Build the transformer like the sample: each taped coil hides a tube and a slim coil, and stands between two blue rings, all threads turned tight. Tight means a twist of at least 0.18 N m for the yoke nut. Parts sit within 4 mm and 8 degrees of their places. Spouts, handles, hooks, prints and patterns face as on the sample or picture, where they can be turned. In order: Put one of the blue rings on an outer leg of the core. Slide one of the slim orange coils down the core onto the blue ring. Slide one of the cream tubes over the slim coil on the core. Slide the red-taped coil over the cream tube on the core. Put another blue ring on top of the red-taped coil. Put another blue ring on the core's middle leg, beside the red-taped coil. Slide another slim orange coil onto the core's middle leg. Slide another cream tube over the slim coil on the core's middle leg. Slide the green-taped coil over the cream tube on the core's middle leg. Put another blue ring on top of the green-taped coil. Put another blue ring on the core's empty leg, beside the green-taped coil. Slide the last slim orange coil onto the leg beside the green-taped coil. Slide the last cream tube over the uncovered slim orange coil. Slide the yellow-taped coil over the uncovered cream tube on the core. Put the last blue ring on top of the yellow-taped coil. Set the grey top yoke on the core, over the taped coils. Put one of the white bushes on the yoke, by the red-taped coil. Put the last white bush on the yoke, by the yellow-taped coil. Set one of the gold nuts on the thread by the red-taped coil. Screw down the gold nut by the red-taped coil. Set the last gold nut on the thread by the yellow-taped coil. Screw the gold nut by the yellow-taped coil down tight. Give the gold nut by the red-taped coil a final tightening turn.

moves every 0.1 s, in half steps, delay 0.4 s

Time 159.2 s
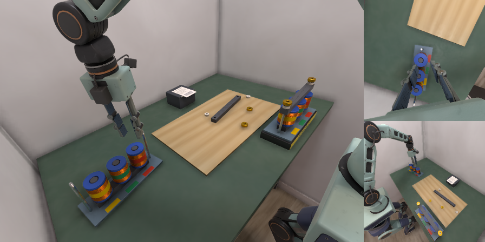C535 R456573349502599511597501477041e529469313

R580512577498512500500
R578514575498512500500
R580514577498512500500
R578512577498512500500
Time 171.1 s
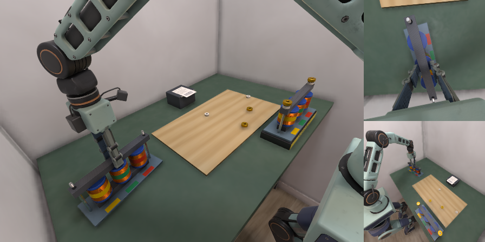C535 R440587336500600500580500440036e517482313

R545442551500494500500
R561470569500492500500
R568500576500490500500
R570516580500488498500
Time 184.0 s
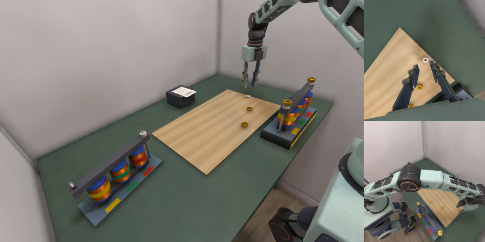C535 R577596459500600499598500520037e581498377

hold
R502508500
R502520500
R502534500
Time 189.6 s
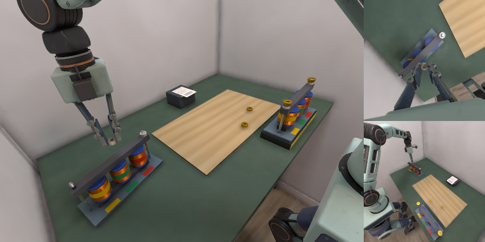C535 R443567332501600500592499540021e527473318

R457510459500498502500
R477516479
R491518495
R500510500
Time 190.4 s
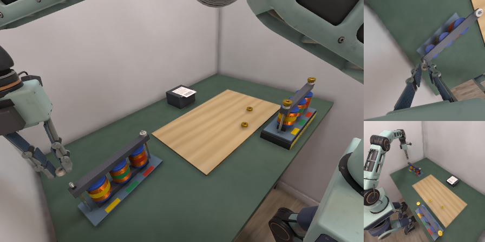C535 R422568313500600500590500543021e509490309

R500506500
R500514500
R500528500
R500536500
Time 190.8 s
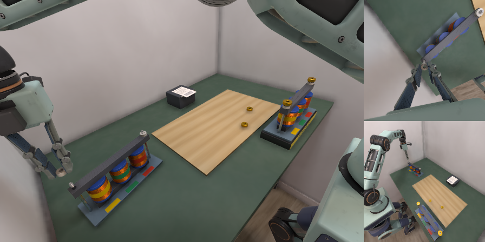C535 R422569313500600500590500543021e509490309

R500534500
R500526500
R500520500
R500518500
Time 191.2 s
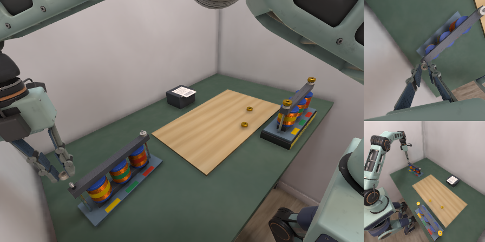C535 R422573313500600500590500543021e509491309

R500518500
R500516500
R500514500
R500514500
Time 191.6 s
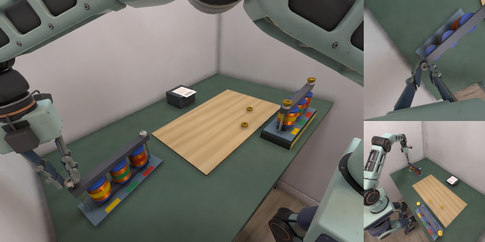C535 R422579313500600500590500543021e508492309

hold
hold
hold
R500500500500500500511
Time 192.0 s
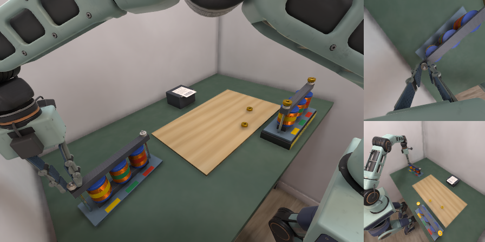C535 R422582313500600500590500543021e508493309

hold
hold
hold
R500494500
R500484500
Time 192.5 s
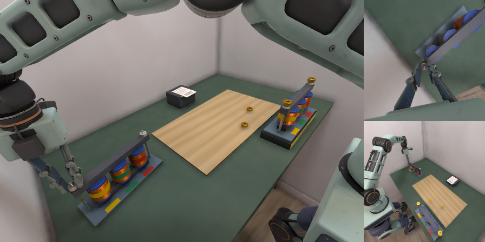C535 R422583313500600500590500543022e508493309

R502466500
R504446501
R520436514500498500500
R548438530500494500500
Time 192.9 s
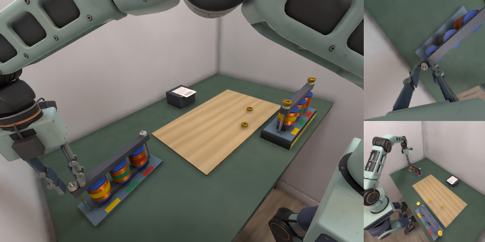C535 R422582313500600500590500543032e508493309

R572456546500492500509
R583484554500490500500e569432534
R590508559500490498500
R592516559500490498500
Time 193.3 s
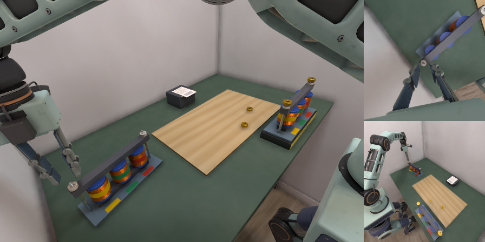C535 R424572314500600500590500544032e511488309

R592516557500490498500
R592516559500488498500
R592516559500488498500
R592516559500490500500
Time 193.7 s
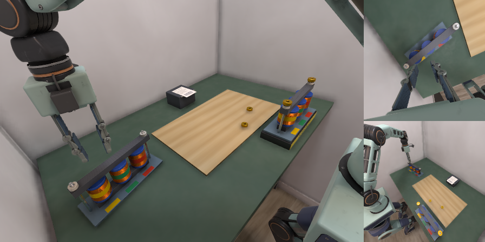C535 R442567326499600500587500550041e526473316

R590514557500490500500
R590514557500490498500
R592516559500490498500
R590516559500490498500
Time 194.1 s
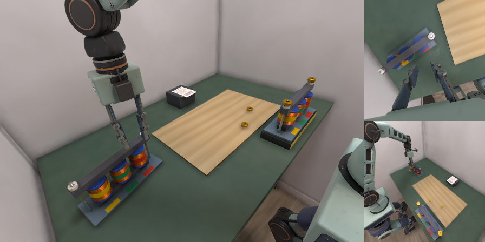C535 R462571339500600500582500557041e540464320

R590516559502490498500
R590516557502490498500
R592516557500488498500
R592516559500488500500
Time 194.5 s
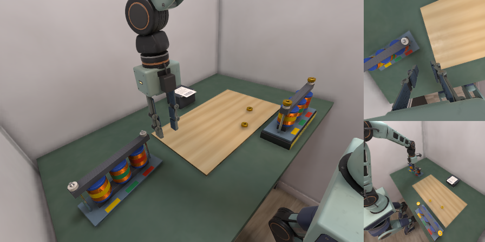C535 R482575351499600500577501564041e551459322

R592516559500490500500
R592516557500490498500
R590516559502490498500
R592516559502490498500
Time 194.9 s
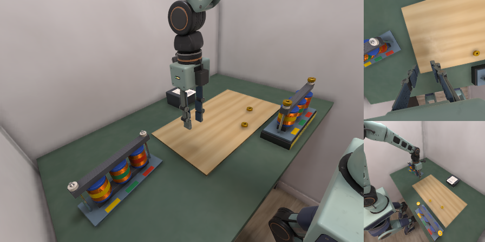C535 R503578364500600500571500570041e560456324

R590516557502490500500
R592518559500488500500
R589524555500488498500
R585536554502490498500
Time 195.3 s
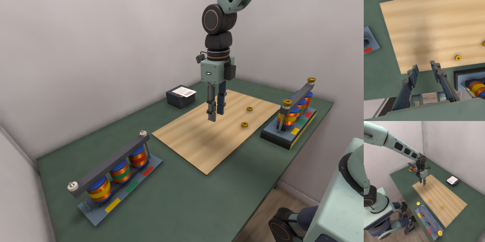C535 R523582377500600500566501575041e567455327

R570546546502492500500
R546556531
R522552515
R507536505502498498500
